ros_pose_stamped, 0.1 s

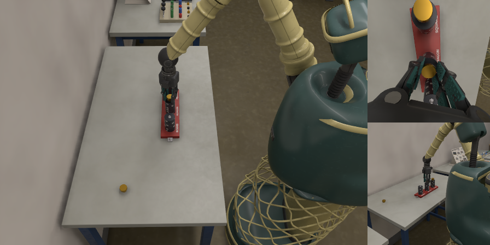R 652 -234 128, 0 -1 -100, -96 27 0, 29. Base. Camera 508 769 1153, 5 -64 -77, -100 -8 1
pose: {position: {x: 0.6522, y: -0.2344, z: 0.1283}, orientation: {x: 0.604, y: -0.797, z: 0.002, w: 0.001}}
gripper: {position: 0.0291}
base: {forward: 0.0000, left: 0.0000, turn_left: 0.000}

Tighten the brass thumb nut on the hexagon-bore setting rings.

pose: {position: {x: 0.6511, y: -0.2301, z: 0.1262}, orientation: {x: 0.604, y: -0.797, z: -0.002, w: 0.002}}
gripper: {position: 0.0195}
